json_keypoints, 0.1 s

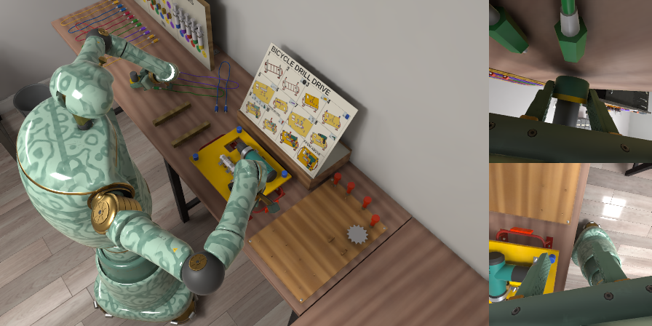R 406 -299 227, 0 0 -100, -78 -62 0, 61. L 258 583 25, -60 59 -55, -70 -72 -1, 46. Base. Camera 161 -829 1349, 22 52 -83, 92 -40 0
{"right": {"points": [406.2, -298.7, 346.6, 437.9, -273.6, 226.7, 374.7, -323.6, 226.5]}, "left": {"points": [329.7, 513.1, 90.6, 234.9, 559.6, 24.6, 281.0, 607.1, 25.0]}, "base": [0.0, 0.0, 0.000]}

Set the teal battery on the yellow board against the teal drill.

{"right": {"points": [406.1, -299.1, 346.5, 437.8, -273.9, 226.6, 374.6, -323.9, 226.4]}, "left": {"points": [335.6, 493.4, 110.1, 243.5, 541.1, 43.5, 283.6, 580.3, 39.7]}, "base": [0.1, 0.0, 0.000]}
